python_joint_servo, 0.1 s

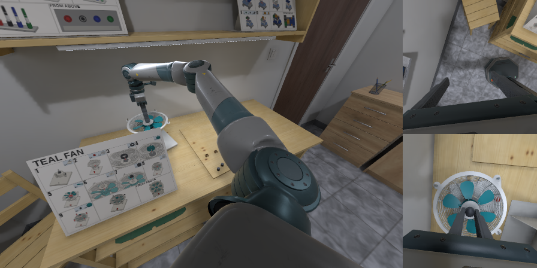R joints 102 42 -108 60 -78 86 137, 741 -436 163, 0 0 -100, -87 50 0, 28. L joints 14 116 5 110 121 -99 21, 378 532 386, 0 0 -100, 0 -100 0, 128. Torso joints 670. Base. Head -56 40. Camera 103 -70 605, 43 -63 -64, -83 -56 0
right.servo_j([1.772, 0.727, -1.885, 1.048, -1.353, 1.493, 2.384])
right.gripper.move(0.028)
left.servo_j([0.246, 2.027, 0.088, 1.927, 2.115, -1.719, 0.362])
left.gripper.move(0.128)
torso.move(0.670)
base.move(0.000, 0.000, 0.000)
head.move(-0.971, 0.699)

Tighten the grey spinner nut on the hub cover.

right.servo_j([1.773, 0.726, -1.886, 1.048, -1.351, 1.494, 2.404])
right.gripper.move(0.001)
left.servo_j([0.247, 2.027, 0.087, 1.927, 2.115, -1.720, 0.362])
